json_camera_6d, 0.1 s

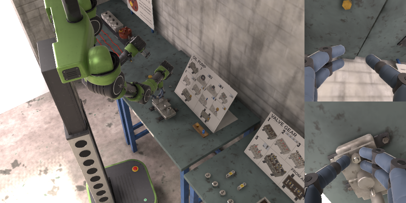R 33 -34 2158, 9 66 75, 96 -25 10, 14, tips 0 -16 145, 12 15 147, -12 15 147. L -53 -315 2209, 35 29 89, -70 -56 45, 32, tips 0 25 145, 12 -24 147, -12 -24 147. Base. Camera 2517, -8 -66 -75
{"right": {"position": [0.033, -0.034, 2.158], "rotation": [-0.250, -0.714, 0.654, 0.964, -0.246, 0.100], "gripper": 0.014, "thumb": [0.000, -0.016, 0.145], "index": [0.012, 0.015, 0.147], "middle": [-0.012, 0.015, 0.147]}, "left": {"position": [-0.053, -0.315, 2.209], "rotation": [-0.627, 0.779, -0.005, -0.696, -0.557, 0.454], "gripper": 0.032, "thumb": [0.000, 0.025, 0.145], "index": [0.012, -0.024, 0.147], "middle": [-0.012, -0.024, 0.147]}, "base": [0.000, 0.000, 0.000]}

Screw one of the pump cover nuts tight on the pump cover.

{"right": {"position": [0.032, -0.032, 2.158], "rotation": [-0.783, -0.426, 0.453, 0.615, -0.636, 0.466], "gripper": 0.014, "thumb": [0.000, -0.016, 0.145], "index": [0.012, 0.015, 0.147], "middle": [-0.012, 0.014, 0.147]}, "left": {"position": [-0.053, -0.315, 2.209], "rotation": [-0.627, 0.779, -0.005, -0.695, -0.557, 0.454], "gripper": 0.032, "thumb": [0.000, 0.025, 0.145], "index": [0.012, -0.024, 0.147], "middle": [-0.012, -0.024, 0.147]}, "base": [0.000, 0.000, 0.000]}
